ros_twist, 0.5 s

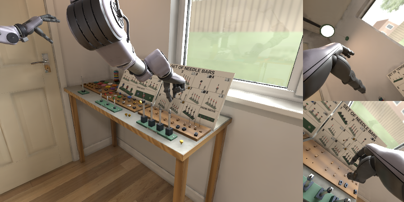R 296 -427 167, 14 -9 -99, 94 -31 16, 15, tips 15 25 125, 22 67 126, 5 43 74, -11 40 66, -27 37 60. L 288 256 449, 92 -15 -37, -34 20 -92, 96, tips 15 12 123, 26 -105 124, 5 -106 125, -16 -106 122, -40 -102 103. Base. Camera -446 -620 434, 87 35 -35, 38 -92 1

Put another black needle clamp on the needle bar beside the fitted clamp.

right_twist: {linear: {x: -0.012, y: -0.066, z: -0.198}, angular: {x: 0.51, y: 0.10, z: -0.17}}
right_gripper: {position: 0.015}
right_thumb: {thumb_x: 0.000, thumb_y: 0.000, thumb_z: 0.000}
right_index: {index_x: 0.000, index_y: 0.000, index_z: 0.000}
right_middle: {middle_x: 0.000, middle_y: 0.000, middle_z: 0.000}
right_ring: {ring_x: 0.000, ring_y: 0.000, ring_z: 0.000}
right_little: {little_x: 0.000, little_y: 0.000, little_z: 0.000}
left_twist: {linear: {x: 0.000, y: 0.000, z: 0.000}, angular: {x: 0.00, y: 0.00, z: 0.00}}
left_gripper: {position: 0.096}
left_thumb: {thumb_x: 0.000, thumb_y: 0.000, thumb_z: 0.000}
left_index: {index_x: 0.000, index_y: 0.000, index_z: 0.000}
left_middle: {middle_x: 0.000, middle_y: 0.000, middle_z: 0.000}
left_ring: {ring_x: 0.000, ring_y: 0.000, ring_z: 0.000}
left_little: {little_x: 0.000, little_y: 0.000, little_z: 0.000}
cmd_vel: {linear: {x: 0.000, y: 0.000}, angular: {z: 0.000}}
